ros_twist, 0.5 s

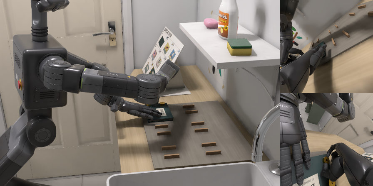R 482 -75 804, 0 -1 -100, -50 87 -1, 10, tips 16 29 107, 20 63 108, 6 45 63, -10 43 56, -22 42 51. L 382 -178 768, 22 -5 -98, -95 20 -22, 30, tips 56 -104 74, 27 -144 96, 4 -154 101, -18 -145 97, -40 -123 85. Base. Camera -217 -1505 1560, 38 83 -40, 90 -43 -3

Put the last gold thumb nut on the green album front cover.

right_twist: {linear: {x: 0.000, y: -0.006, z: 0.000}, angular: {x: 0.01, y: 0.00, z: -1.59}}
right_gripper: {position: 0.000}
right_thumb: {thumb_x: 0.000, thumb_y: 0.000, thumb_z: 0.000}
right_index: {index_x: 0.000, index_y: 0.000, index_z: 0.000}
right_middle: {middle_x: 0.000, middle_y: 0.000, middle_z: 0.000}
right_ring: {ring_x: 0.000, ring_y: 0.000, ring_z: 0.000}
right_little: {little_x: 0.000, little_y: 0.000, little_z: 0.000}
left_twist: {linear: {x: -0.001, y: -0.001, z: 0.000}, angular: {x: 0.00, y: 0.00, z: 0.00}}
left_gripper: {position: 0.015}
left_thumb: {thumb_x: 0.000, thumb_y: 0.000, thumb_z: 0.000}
left_index: {index_x: 0.000, index_y: 0.000, index_z: 0.000}
left_middle: {middle_x: 0.000, middle_y: 0.000, middle_z: 0.000}
left_ring: {ring_x: 0.000, ring_y: 0.000, ring_z: 0.000}
left_little: {little_x: 0.000, little_y: 0.000, little_z: 0.000}
cmd_vel: {linear: {x: 0.000, y: 0.000}, angular: {z: 0.000}}
